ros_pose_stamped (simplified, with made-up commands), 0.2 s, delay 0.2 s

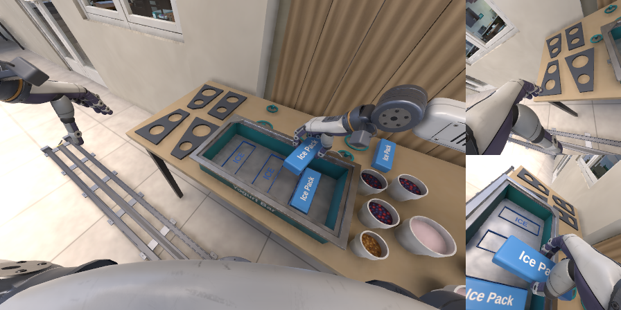R 463 -212 160, 0 0 -100, 67 74 0, 50, tips 15 13 125, 24 79 125, 6 79 125, -10 43 56, -22 42 51. L 416 383 271, 0 0 -100, -100 0 0, 96, tips 15 12 123, 21 -106 124, 4 -106 125, -13 -107 122, -28 -104 102. Base. Camera 126 4 534, 62 4 -78, 6 -100 0
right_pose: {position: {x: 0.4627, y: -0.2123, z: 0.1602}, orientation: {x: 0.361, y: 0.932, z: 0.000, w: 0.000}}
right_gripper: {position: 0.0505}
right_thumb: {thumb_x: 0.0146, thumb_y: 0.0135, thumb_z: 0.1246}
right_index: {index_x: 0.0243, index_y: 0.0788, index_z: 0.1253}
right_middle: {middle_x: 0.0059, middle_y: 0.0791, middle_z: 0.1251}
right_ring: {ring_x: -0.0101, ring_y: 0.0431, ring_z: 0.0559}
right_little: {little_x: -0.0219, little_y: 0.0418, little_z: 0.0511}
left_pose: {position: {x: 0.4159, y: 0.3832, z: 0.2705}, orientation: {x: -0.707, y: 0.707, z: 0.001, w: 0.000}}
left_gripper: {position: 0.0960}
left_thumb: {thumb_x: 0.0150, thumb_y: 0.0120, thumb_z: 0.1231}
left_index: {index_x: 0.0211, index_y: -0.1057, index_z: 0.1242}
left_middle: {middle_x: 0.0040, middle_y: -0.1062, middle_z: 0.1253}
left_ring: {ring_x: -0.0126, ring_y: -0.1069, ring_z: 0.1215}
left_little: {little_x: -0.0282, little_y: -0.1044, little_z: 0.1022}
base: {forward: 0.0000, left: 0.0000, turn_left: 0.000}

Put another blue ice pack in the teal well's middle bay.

right_pose: {position: {x: 0.4575, y: -0.1291, z: 0.1074}, orientation: {x: 0.275, y: 0.961, z: 0.001, w: 0.000}}
right_gripper: {position: 0.0352}
right_thumb: {thumb_x: 0.0166, thumb_y: 0.0384, thumb_z: 0.1204}
right_index: {index_x: 0.0232, index_y: 0.0670, index_z: 0.1234}
right_middle: {middle_x: 0.0056, middle_y: 0.0683, middle_z: 0.1222}
right_ring: {ring_x: -0.0102, ring_y: 0.0434, ring_z: 0.0557}
right_little: {little_x: -0.0212, little_y: 0.0409, little_z: 0.0518}
left_pose: {position: {x: 0.4157, y: 0.3837, z: 0.2706}, orientation: {x: -0.707, y: 0.707, z: 0.000, w: 0.000}}
base: {forward: -0.0001, left: 0.0000, turn_left: 0.000}
